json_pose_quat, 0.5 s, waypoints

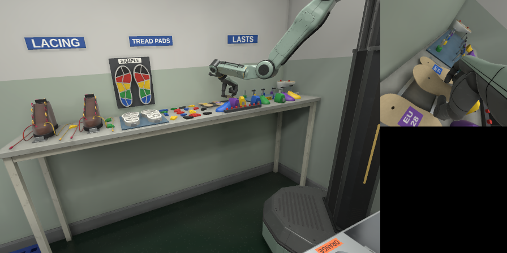R 567 -304 870, 1 -3 -100, -70 -71 1, 23, tips 21 27 129, 23 85 131, 8 53 78, -13 51 69. Base. Camera 292 1084 1111, 38 -87 -31, -92 -38 -7
{"arm": {"position": [0.567, -0.304, 0.870], "rotation": [0.011, 0.925, -0.381, 0.010], "gripper": 0.023, "thumb": [0.021, 0.027, 0.129], "index": [0.023, 0.085, 0.131], "middle": [0.008, 0.053, 0.078], "ring": [-0.013, 0.051, 0.069]}, "base": [0.000, 0.000, 0.000]}

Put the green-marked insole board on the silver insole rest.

{"arm": {"position": [0.568, -0.306, 0.861], "rotation": [0.006, 0.917, -0.398, -0.010], "gripper": 0.007, "thumb": [0.022, 0.029, 0.128], "index": [0.023, 0.080, 0.129]}}
